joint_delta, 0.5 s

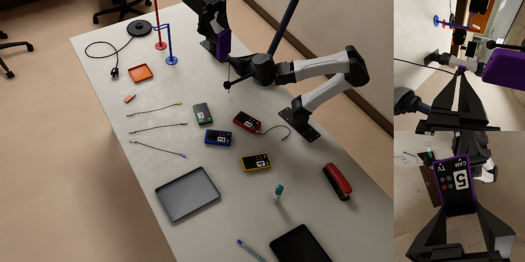R joints 31 -7 81 47 25 -28, 265 -6 374, -16 96 -22, -99 -16 2, 65. L joints 40 -36 145 -1 35 -106, 227 9 242, -12 -98 -18, -3 -18 98, 10. Camera 931 793 1178, -33 -49 -80, -82 58 -1

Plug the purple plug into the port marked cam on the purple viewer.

R500500500500500500490 L498496467537500500490
